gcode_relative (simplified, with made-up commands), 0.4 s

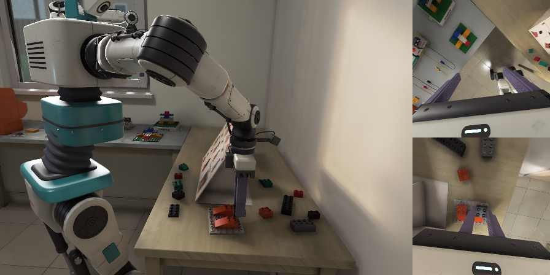R 251 -497 69, 1 0 -100, -72 -70 0, 30. L 436 339 396, 0 0 -100, 0 -100 0, 128. Base. Camera -270 -864 445, 69 67 -27, 70 -72 3

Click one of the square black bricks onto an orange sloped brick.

T1 G91 G1 X-8.4 Y13.6 Z-12.4 A-0.2 B0.0 C1.8 S0.0
